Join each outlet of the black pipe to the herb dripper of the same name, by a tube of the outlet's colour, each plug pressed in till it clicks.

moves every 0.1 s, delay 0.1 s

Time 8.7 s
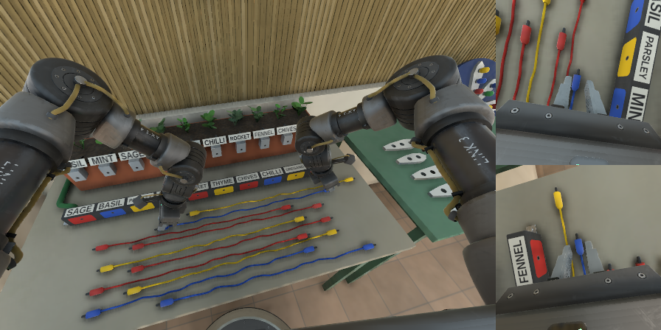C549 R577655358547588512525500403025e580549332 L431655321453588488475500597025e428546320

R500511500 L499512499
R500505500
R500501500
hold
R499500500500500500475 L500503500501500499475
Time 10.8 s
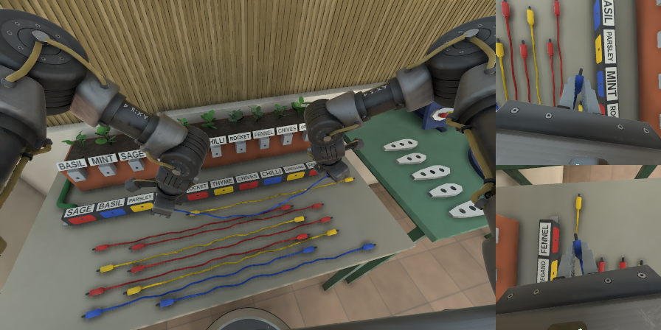C549 R571633356538588530552507415013e587533329 L436634324453588508505493600014e429530318

R477462483503480502500 L526462510504520499500e516464488
R474465480503481503500 L530465510504520499500e524460485
R472468478503481503500 L533468510504520499500e525461483
R471469477502480504500 L535469511504520498500e520468484
R470472476502480504500e494470488 L535470512504520498500
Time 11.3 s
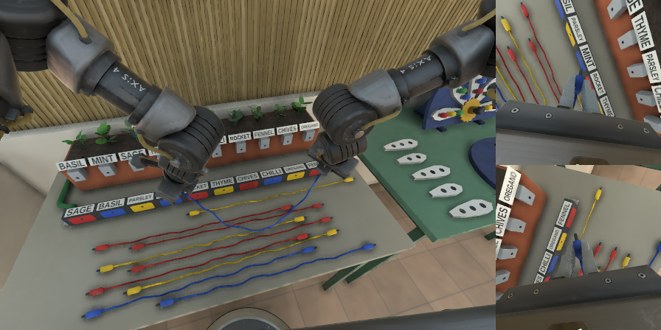C549 R559615347521586546577514438013e590518324 L451616329460587530538486591014e439511312

R466477476502480504500e488472490 L536471513504520498500
R463488479502481504500 L536475514504520497500
R466509490501481504500 L536483521504520497500
R472529501501480504500 L533495528503520497500e492507505
R480542511501480505500 L525512534503520497500
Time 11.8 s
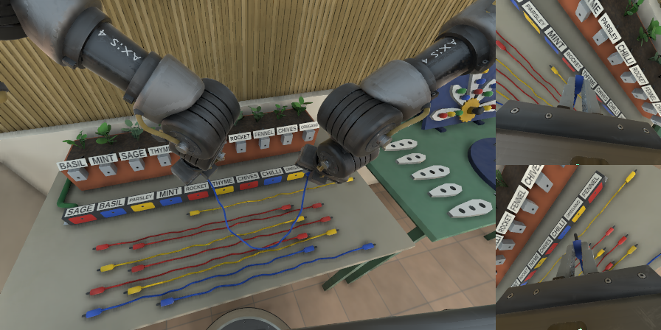C548 R542610339498586552592521468013e586510322 L469604337477586547566478572014e443501307

R485546514501480505500 L517526535503520496500
R487546515501480505500 L509533532503520496500
R487544513501480505500e552566491 L505535529503520495500
R488544513500480505500 L503536527502520495500
R489544514500481505500 L502537528502520495500
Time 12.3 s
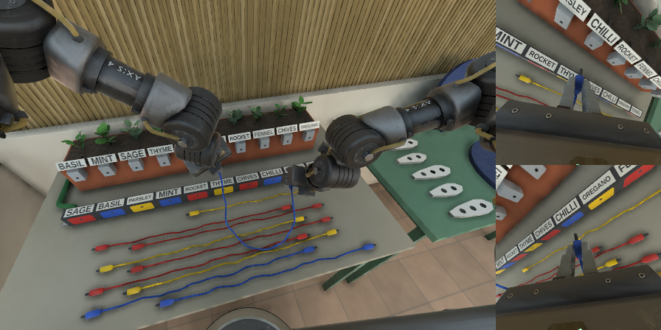C549 R534632344474584548596529501013e604541324 L475617353500584554585471545014e432515313

R490546515500483505500 L502538529502518496500e461548509
R490545514501486504500 L501537529502515496500e463551506
R492537511501491502500 L500531523e476544504
R495526508500496501500 L498522516500503499500
R498514504 L499511508
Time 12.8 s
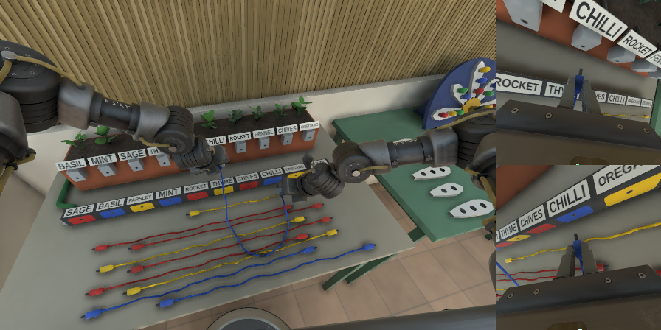C549 R529652350460582540591534523013e614563319 L477634366518582554591466523014e416537317

L500504502
hold
R501500500
hold
hold
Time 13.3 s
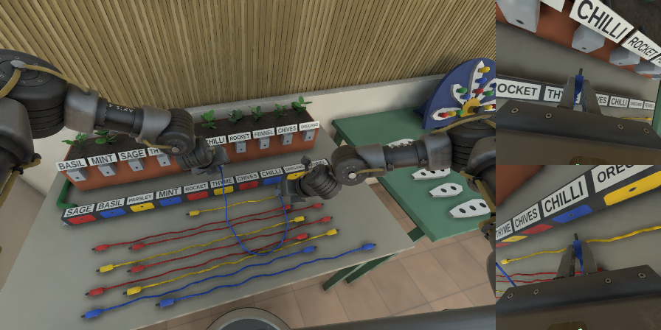C549 R528654351459582539591534523013e613566319 L476636367517583554591466523014e416540318

R498500506 L498499506
R496500512 L495499512500501500500
R494500516 L494499516
R495501516501501500500 L494500515
R496500514 L496500514
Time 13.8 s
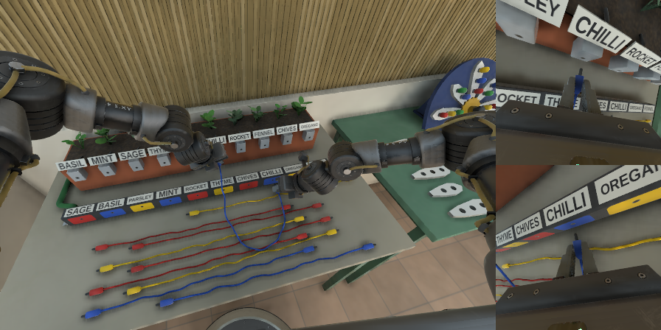C549 R527655355459582539591534523013e611566320 L475636372518583553591466522014e415541318

R497500512 L497499512
R497499511 L498499511
R497500511 L497499512
R497499513 L496500512
R496500515 L497500513
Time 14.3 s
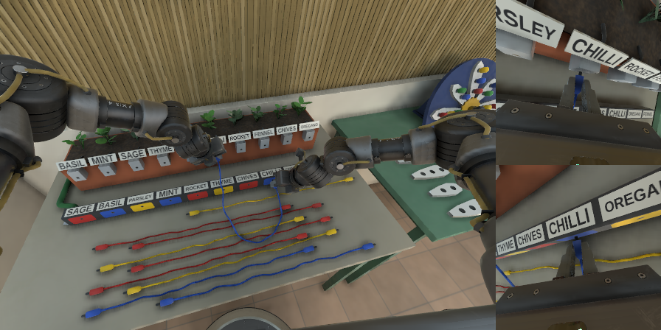C548 R525655361459582540591534522013e608566322 L473636378518583553591466522014e414542318

R496500515 L497500514
R496500516e493496504 L497500514
Re495497503
R497499515
R498500509 L499500507
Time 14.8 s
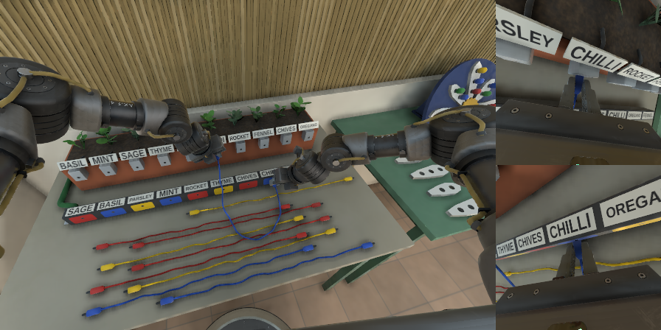C548 R525655364460583538591534523013e605565325 L472636380518583552591466522014e415543320

R499500504 L499500503
R500500501 L500500501
R500500499 L500500499
L500500498
hold
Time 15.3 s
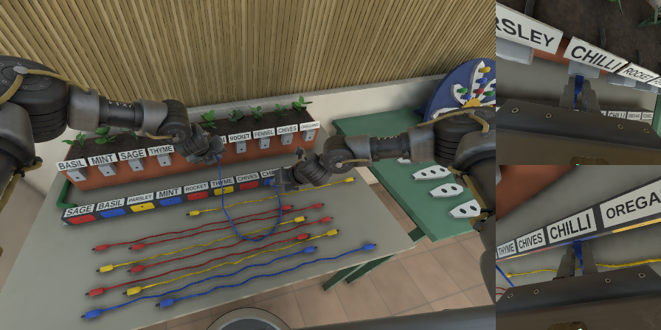C549 R525655362460582540591534522013e607565322 L473636378518583553591466522014e415542318

R500500499500500500500
hold
hold
hold
R500500500500500500516 L500500499500500500515
hold
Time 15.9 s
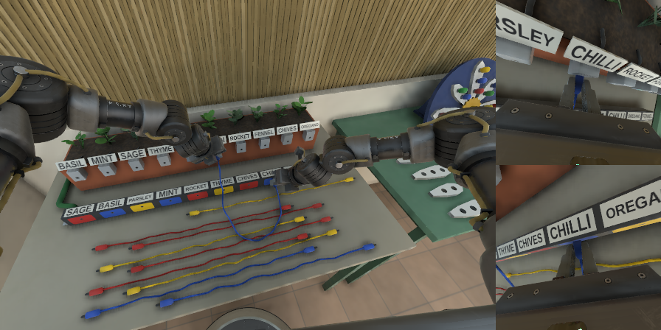C549 R525655362459582540591534522013e607565322 L473636378518582554591466522014e414543318

R500499500 L500499500
R500497500 L499497499
R502491500 L498492497e499491499
R504484499500501500500 L497487492500499500500e498485498
R508476497500506499500 L496483488499494501500e501483498
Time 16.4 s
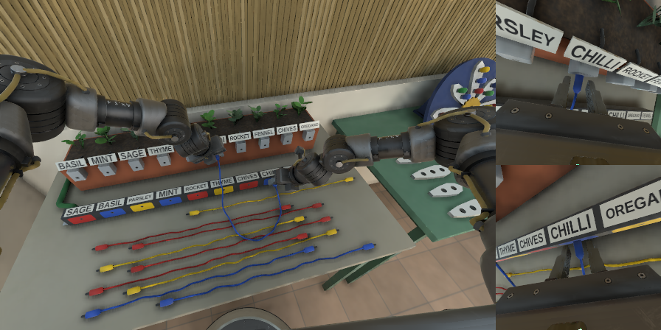C549 R525654362459582540591534522029e607565322 L473635378518582554591466522029e414541318

R511470496500511497500 L495483484499489502500e509484500
R513469497500515496500 L494487483499484503500
R514470498500518496500 L494492484498482504500
R517474500500519496500 L494496484498481504500
R520476501500519495500 L494498484498481504500
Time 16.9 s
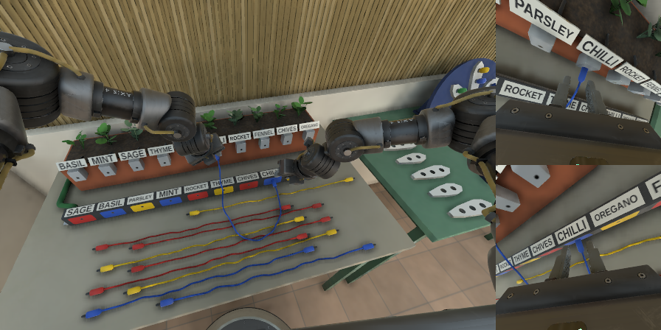C549 R531640361471584547595530505029e608554323 L470628371505584554586469540029e419534318

R525480502500520495500 L493500482498480504500
R529484503499520495500 L494501482497480504500
R532489504499520495500 L494503482497480504500
R533494505499519495500e492484502 L494505483497481503500e527501501
R533499506498519496500 L495506482497481503500e528499500
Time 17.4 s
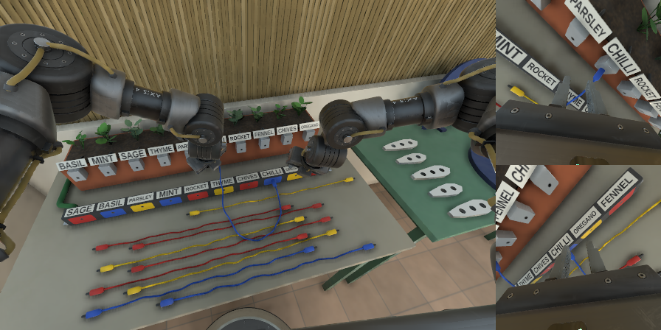C549 R544631362494585552593523473029e603544325 L467628363482586549570477568029e431534319

R533500506498520496496 L494506482497481503496e529497499
R533501505498520496500 L495507482496481503500e529497498
R533502505498519496500e492492502 L495508483496481502500e525499498
R533503505497519496500e492489502 L496509483496480502500e521504498
R533503505497519496500e493491501 L496509483496480502500e516508500
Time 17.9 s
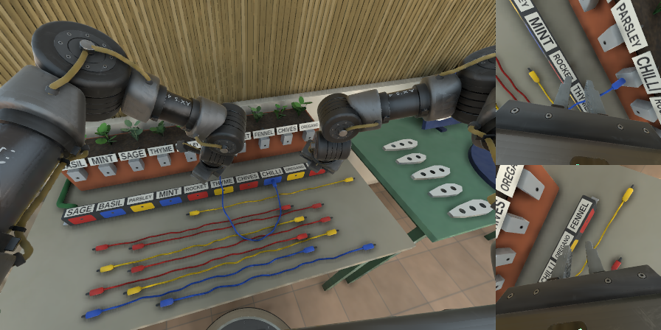C549 R560631364516586548581516443025e600540326 L464632354464587535545484588025e445533318

R532504505497519496500 L496510483495481501500e516507499
R532506505497519497500 L496510483496481501500e514506499
R531509504497519498500 L496511484496481501500e513508499
R530511503496519498500e494504503 L497511484496481501500e509511500
R528514502496519497500e489503504 L497512485495481500500e509509500
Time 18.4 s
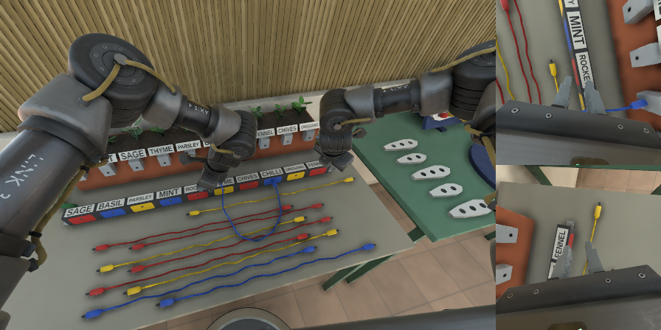C549 R576634367534587535559509419025e598539326 L462636345454588515514491599025e452536318

R525515503496519497500e489506505 L498512485495481500500e506511500
R523517502497518498500e492514504 L498513486496482499500e504512501
R522518502497516499500e495516503 L499513486496484499500e499515502
R519516502498512499500 L499512488497488499500
R514514502498507500500 L498511489498492500500
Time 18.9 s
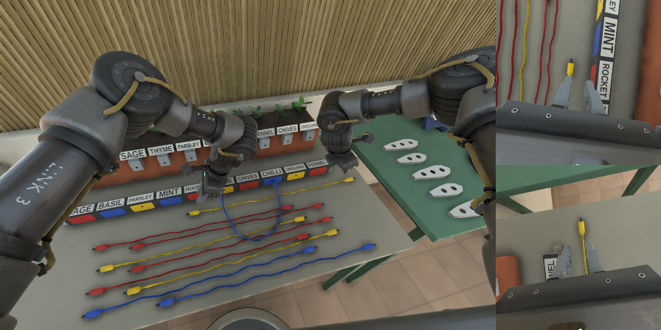C549 R588640368545588518533503406025e595543328 L462642339453588495485498599025e455542318

R508508501499503500500 L498507494
hold
hold
hold
hold
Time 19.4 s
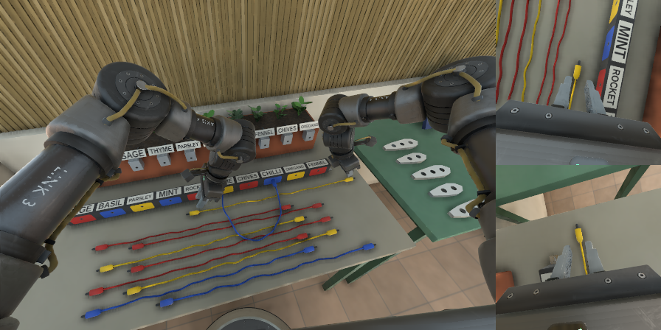C549 R593645369546588512524500403025e594547328 L461645336454588488476500597025e454545319

R504503501 L496504499
R509508502 L492509497
R516517503 L486518495
R518523504 L484523495
R516526503500500499500 L486526496
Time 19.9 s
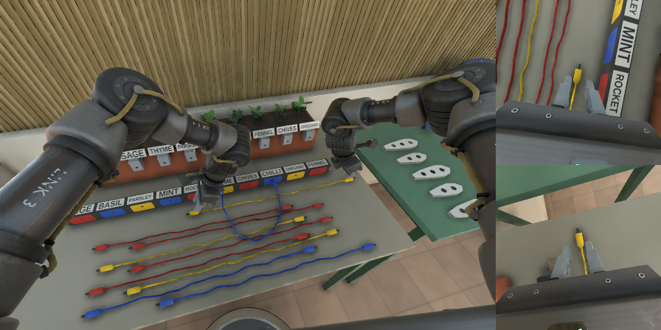C549 R597650370546588512524500403025e596549328 L457650334454588489476500597025e451547319

R509524503e503523498 L492524498
R503520501e502520498 L497519499
R502515499 L499513500
R500508500 L500508499
L500503500
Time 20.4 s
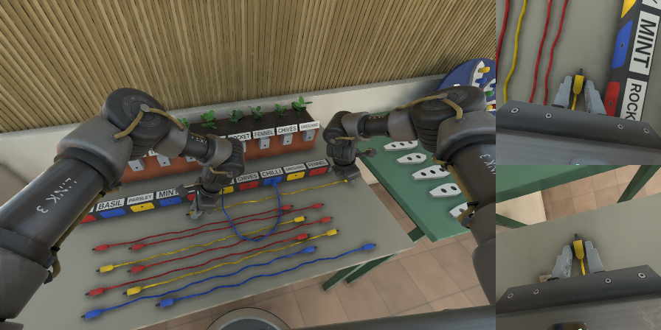C549 R601660370547587512524500403025e596559327 L454660333454588488476500597025e449556320

hold
hold
R500500499500500500475 L500500500500500500475
hold
R500500500
hold
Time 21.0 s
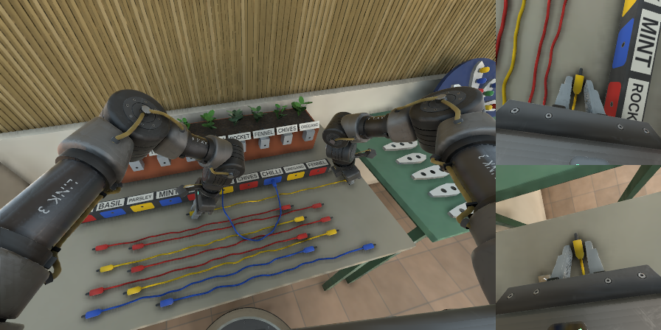C549 R601660370547587512524500403022e596559327 L454661333454588488476500597015e450556320

hold
hold
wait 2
R499491497 L502494498
R498481493 L504486496
R497466488 L506473493
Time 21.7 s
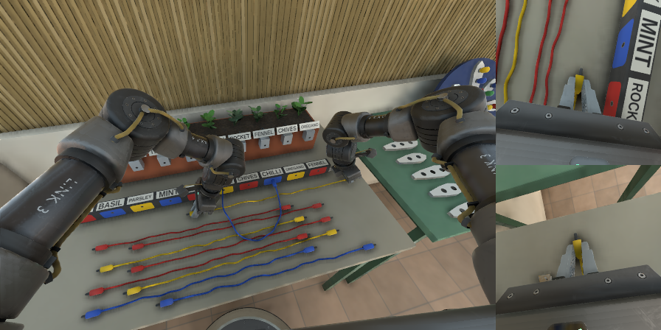C549 R600660370547587512524500403013e597559327 L454660333454588488476500597013e450556319

R496456483 L508464490
R498451475e517459492 L511457485e501461498
R500453466e517454489 L512457478e506456495
R505462456e517455486 L513461470e507458494
R508471448500500500500e521464483 L514467463e509462492
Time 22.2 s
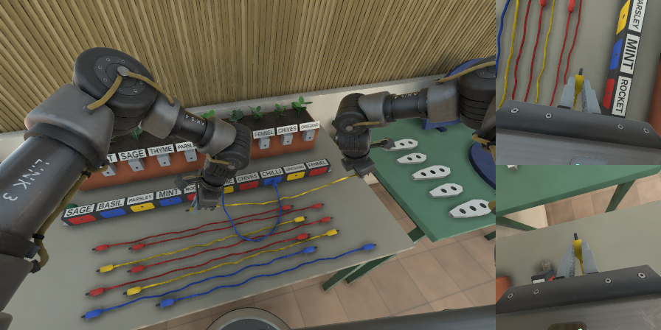C549 R599637358547587513525501403013e604542324 L460641326454588489476499597013e450540319

R505480445500496500500e518470484 L514475457500501500500e509471493
R498483446501491500500e510473488 L512481454500503500500e510480493
R479484456502487501500e492477498 L505483461501509501500
R461482468502485501500e468474508 L497480472502514501500
R447482482502484501500e448472515 L490476489503517500500
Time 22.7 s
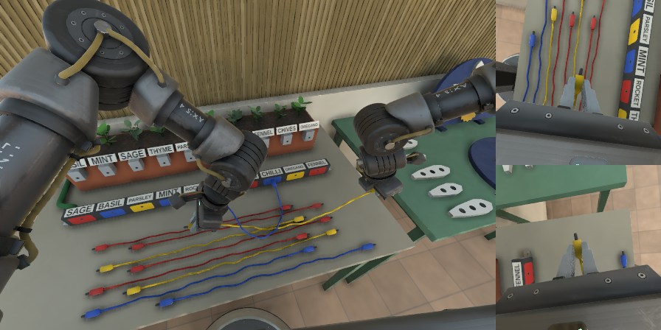C549 R598629336544587520535504406013e610527318 L464630308453588493481498598013e453527316

R442482491502483501500e441475515 L484475503503517500500e497467488
R438483495503483502500e439478511 L481475514504517500500e495462486
R439483496503483502500e435474505 L481476518504517500500e491466487
R440483495503483503500e436473499 L482477520504518500500e483472489
R440483495502483503500e444476495 L482477521504518499500
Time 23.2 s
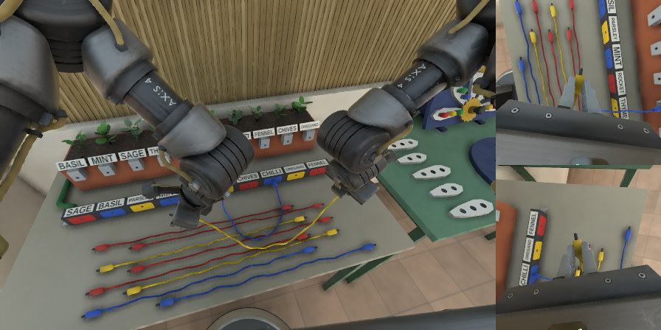C549 R571619330534587536560509420013e582514324 L458618309453588512511492599013e452511310

R439484495502483503500e452481493 L481478521504518499500
R440483496502483503500e457483491 L482478522504517499500
R440484496502482503500e461485489 L482480522504517499500
R440483496502483503500e467485488 L482481523504518499500
R440483495502483504500e471487487 L481487525504518498500
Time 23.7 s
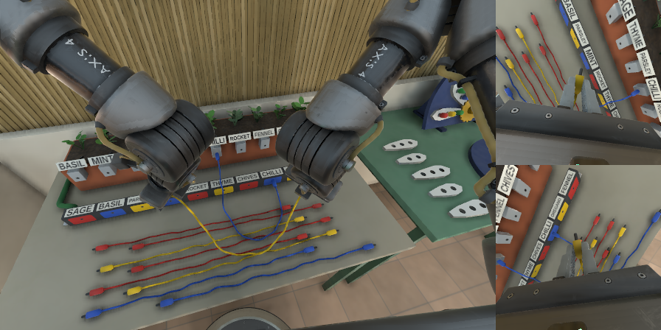C549 R538611328516586548582515444013e556504320 L448607321463587533543484589013e438500305

R439483495502483504500e475488488 L481493527503518498500
R439488497501483504500e477495491 L482502528503517498500
R440496499501483504500e479504497 L484509528503517498500e448522503
R446513505501482504500e483521508 L487517526503518497500e446531504
R456531511501482504500e490538519 L490522523503518497500e447536502
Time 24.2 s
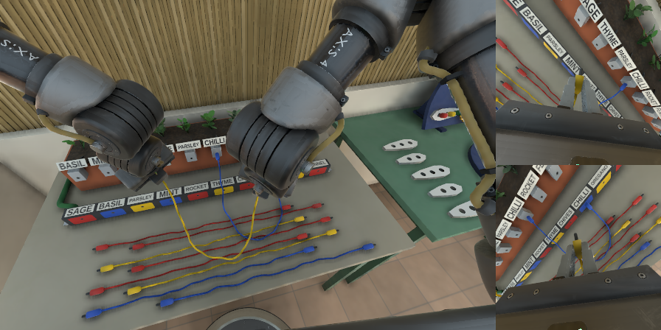C549 R508605326497585552593522470013e543500315 L439606334478586546567478571013e415502304

R469546516501483504500e506557531 L492525522503518497500e447541499
R482553519501483505500 L494526521503518497500e442550495
R489557519500483505500 L495527520503518496500
R491557519500483504500 L495527518502518496500
R491557518500483504500 L494527518502518496500
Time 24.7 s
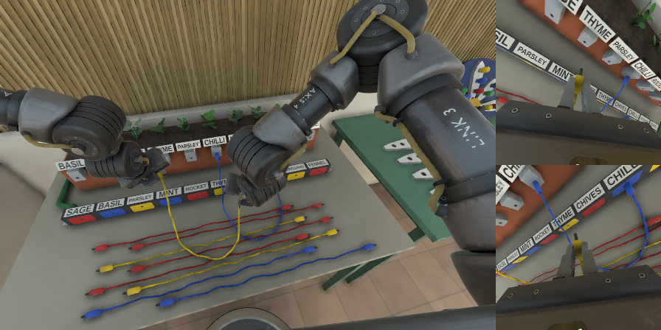C549 R495626333478584549596528496013e547526328 L436617343496584554582472550013e388523303

R491556517500484504500e545565511 L494526518502517496500
R487552514500486504500e531556505 L493528520501515496500
R481545510500488503500e511545500 L492528520501512497500
R478530503500493502500e495530499 L493524517501508498500
R479514498500497501500e486516498 L495517512
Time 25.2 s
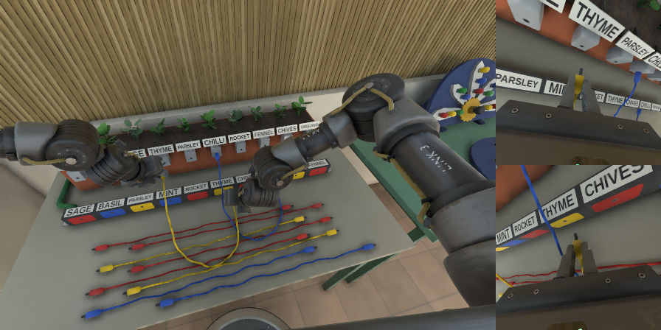C549 R488652341462583541592533520013e562556333 L431632353515583554591467526013e370543294

R487503496e489505499 L498508506
Re497503500
R501500500
hold
hold
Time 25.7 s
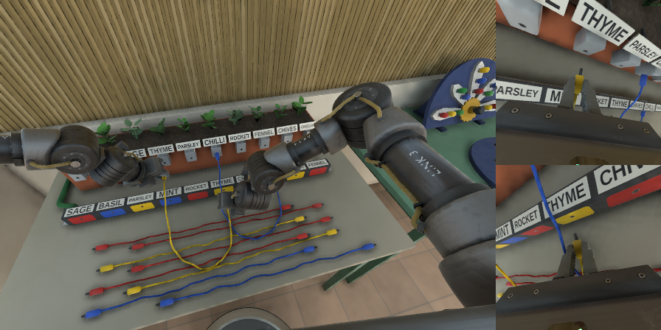C549 R482655340460583540591534523013e559560333 L430636357517582554591466523013e369547294

hold
R499500504 L499500505
R499500508 L498499510
R498499512 L497499514
R497499514 L497499514499500499500
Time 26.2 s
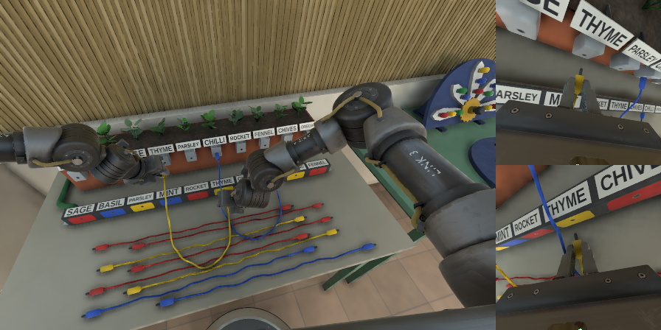C549 R482655342460583540591534523013e559560333 L429636359517582554591466523013e370547294

R497499514 L497500513
R497500513501500500500e498499500 L497500513500500500500
R497500512e499498501 L497500512
R497499512e498499500 L497499512
R497499513e499500500 L497499512
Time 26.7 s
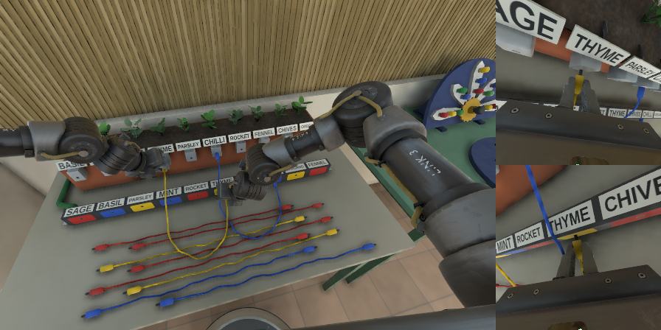C549 R480655348460582540591533523013e558559333 L428636365518583553591466523013e372547296

R497500513e498499500 L496500513
R496500514 L496500514
R496500514 L496500514
R497500512 L497500511
R497500511
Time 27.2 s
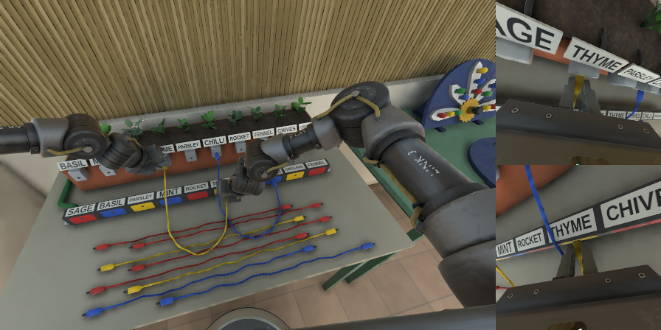C548 R479655352460583538592533523013e557559334 L427636369518584552591466523013e373547299

R498500508 L498500507
R499500504 L499500503
R500500501 L500500500
R500500499 L500500498
R500500499
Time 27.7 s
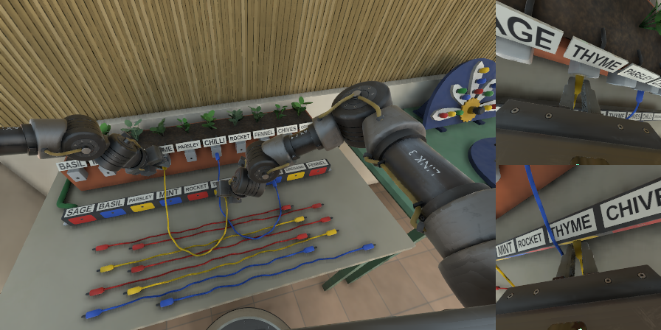C549 R480655351460583539591533523013e558559332 L427636367518583553591466523013e373547297

hold
hold
hold
hold
R500500498
hold
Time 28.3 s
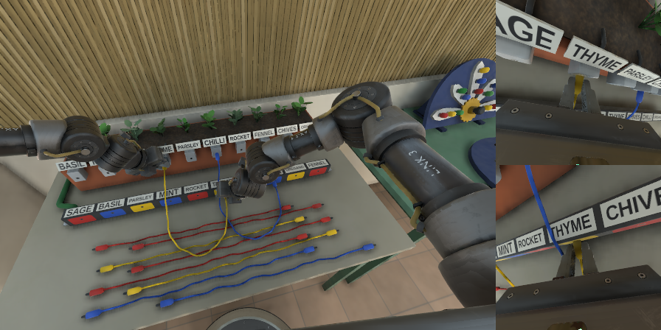C549 R480655350460582540591533523013e558559332 L427636367518583554591466523013e372547296

hold
R500500498499500500516 L500500499500500500516
R500500499
L500499499
R501498500 L500497500
R502492499 L499493497
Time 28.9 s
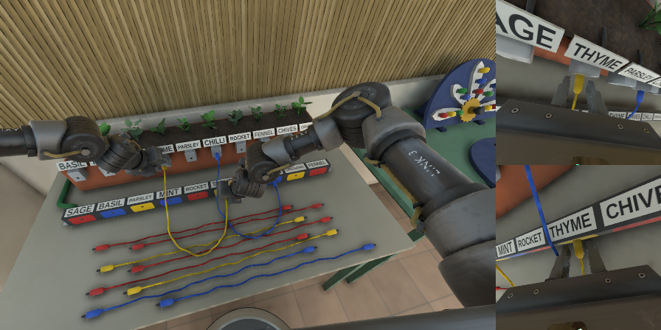C549 R480655350460583540591534523029e558560333 L427636367518582554591466523029e372548296

R505484498 L499487492
R508471496 L498479482
R512461495e512466501 L498474472e487481485
R513455494e513460500 L499478464e486480482
R512456494e513461498 L502485460e487486483
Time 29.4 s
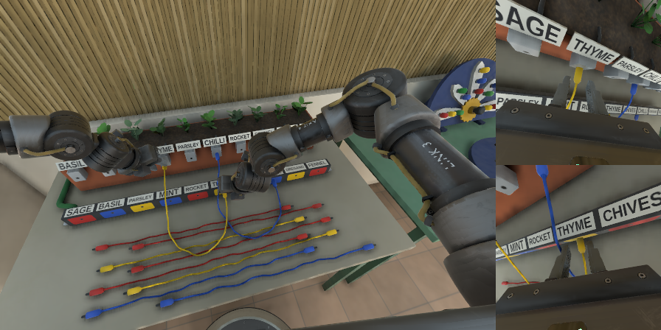C549 R483645349460582540591534523029e562551333 L426629361518582554591466523029e368542292

R510465495500500500500e512469497 L502494466
R507476497 L502498477
R504489499 L501501489
hold
L500500500
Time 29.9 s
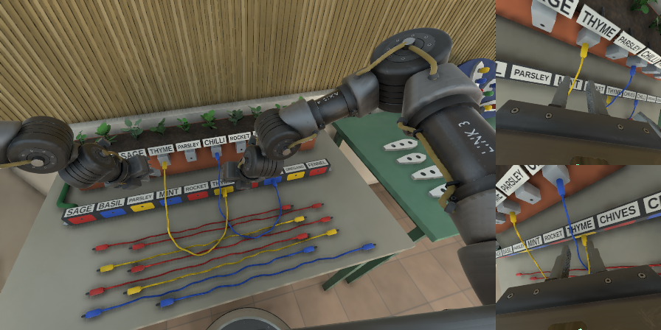C549 R487629347460582540591534523029e567538332 L427625347518582554591465523029e364539287

hold
hold
B498500504
B492500517
R499499499 B483499536
